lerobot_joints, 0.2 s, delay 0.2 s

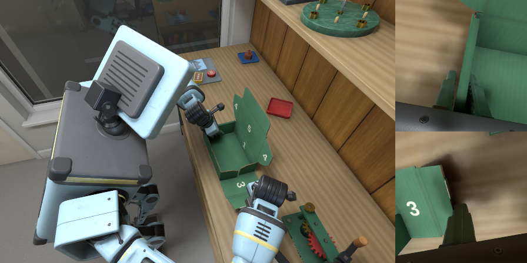R joints 119 52 -77 102 -85 91 -131, 531 -254 43, 1 17 -99, 1 -99 -17, 0. L joints 123 33 -91 120 -125 93 -95, 534 119 26, 55 9 -83, 1 -99 -10, 18. Torso joints 297. Base. Camera 294 -489 816, 13 62 -77, 97 -26 -4
{"right_j1.pos": 119.0, "right_j2.pos": 52.4, "right_j3.pos": -77.1, "right_j4.pos": 101.8, "right_j5.pos": -85.3, "right_j6.pos": 91.5, "right_j7.pos": -130.9, "right_grip.pos": 0, "left_j1.pos": 122.7, "left_j2.pos": 32.5, "left_j3.pos": -90.8, "left_j4.pos": 120.1, "left_j5.pos": -125.0, "left_j6.pos": 93.3, "left_j7.pos": -94.5, "left_grip.pos": 16, "t1.pos": 296.9, "forward.pos": 0.0, "left.pos": 0.0, "turn_left.pos": 0.0}

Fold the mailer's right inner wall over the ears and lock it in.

{"right_j1.pos": 117.9, "right_j2.pos": 53.2, "right_j3.pos": -75.6, "right_j4.pos": 104.5, "right_j5.pos": -82.4, "right_j6.pos": 83.9, "right_j7.pos": -129.3, "right_grip.pos": 0, "left_j1.pos": 122.1, "left_j2.pos": 32.0, "left_j3.pos": -91.7, "left_j4.pos": 120.1, "left_j5.pos": -126.8, "left_j6.pos": 93.2, "left_j7.pos": -93.3, "left_grip.pos": 16, "t1.pos": 296.8, "forward.pos": 0.0, "left.pos": 0.1, "turn_left.pos": 0.0}
